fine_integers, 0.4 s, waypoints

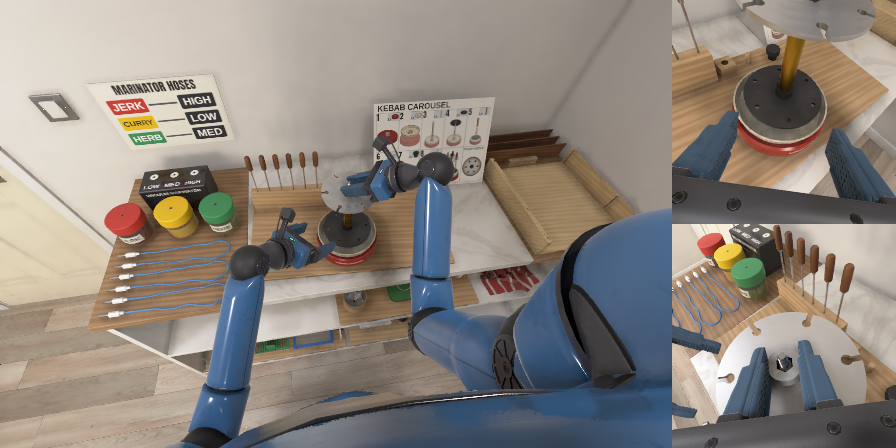R 581 -224 1156, 57 59 -57, 73 -69 1, 29. L 511 -109 1076, 45 -70 -56, -84 -54 0, 85. Base. Camera 100 -24 1709, 56 -19 -81, -32 -95 0
58149,-22394,115641,-23003,-9960,-12075,2879,51067,-10875,107564,21378,-11709,11331,8475,0,0,0

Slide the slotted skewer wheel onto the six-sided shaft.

58121,-22388,115605,-22999,-9957,-12094,4279,51060,-10865,107572,21376,-11709,11333,8475,3,9,0
